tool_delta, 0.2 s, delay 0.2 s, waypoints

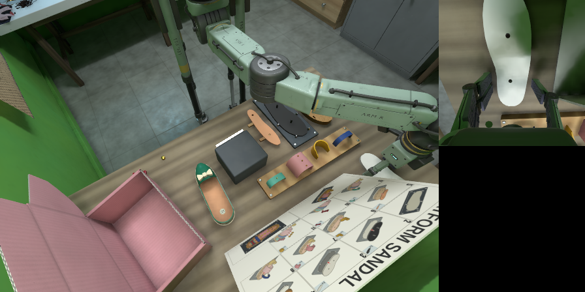R 402 619 235, 0 100 0, -89 0 -45, 76. Base. Camera 1441, -9 88 47, 99 11 0

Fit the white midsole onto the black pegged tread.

R500500502500500500475 B500500500
